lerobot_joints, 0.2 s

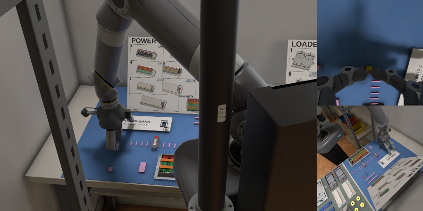R joints -48 46 -15 108 7 30 38, 503 292 26, 8 -3 -100, 93 -36 9, 7, tips 0 -17 158, 30 114 166, 0 13 160, -30 115 165. Torso joints 819. Base. Camera -499 339 860, 80 -17 -57, -24 -97 -5
{"j1.pos": -47.9, "j2.pos": 45.5, "j3.pos": -15.0, "j4.pos": 107.9, "j5.pos": 6.9, "j6.pos": 29.7, "j7.pos": 38.4, "grip.pos": 4, "thumb_x.pos": 0.0, "thumb_y.pos": -17.3, "thumb_z.pos": 157.6, "index_x.pos": 30.3, "index_y.pos": 114.0, "index_z.pos": 165.6, "middle_x.pos": 0.0, "middle_y.pos": 12.8, "middle_z.pos": 160.1, "ring_x.pos": -30.3, "ring_y.pos": 114.9, "ring_z.pos": 164.8, "t1.pos": 818.8, "forward.pos": 0.0, "left.pos": 0.0, "turn_left.pos": 0.0}

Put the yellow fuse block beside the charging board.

{"j1.pos": -47.7, "j2.pos": 42.0, "j3.pos": -17.4, "j4.pos": 110.7, "j5.pos": 8.1, "j6.pos": 31.7, "j7.pos": 41.2, "grip.pos": 0, "thumb_x.pos": 0.0, "thumb_y.pos": -15.3, "thumb_z.pos": 156.7, "index_x.pos": 30.3, "index_y.pos": 111.0, "index_z.pos": 167.6, "middle_x.pos": 0.0, "middle_y.pos": 10.6, "middle_z.pos": 158.4, "ring_x.pos": -30.3, "ring_y.pos": 109.9, "ring_z.pos": 167.8, "t1.pos": 818.8, "forward.pos": -0.1, "left.pos": 0.0, "turn_left.pos": 0.0}
